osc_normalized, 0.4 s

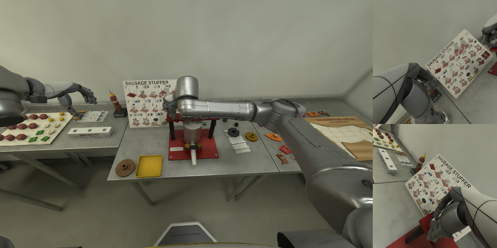R 612 51 206, 2 5 -100, 87 49 4, 0, tips 18 40 122, 19 62 124, 7 48 70, -11 45 62. L 558 380 314, 17 -5 -98, -95 26 -17, 60, tips 12 -13 134, 25 -89 135, 7 -89 136, -11 -90 132. Base. Head -3 46. Camera 136 -2 638, 69 -4 -72, -5 -100 0

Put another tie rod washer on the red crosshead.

[0.000, 0.000, 0.000, 0.000, 0.000, 0.000, 0.76, -0.006, -0.081, 0.007, -0.012, 0.086, 0.009, 0.000, 0.000, 0.047, 0.000, -0.020, 0.059, 0.000, 0.000, 0.000, 0.000, 0.000, 0.000, -0.16, 0.000, 0.000, 0.000, 0.000, 0.000, 0.000, 0.000, 0.000, 0.000, 0.000, 0.000, 0.000, 0.000, 0.000, 0.000, 0.000, 0.000]
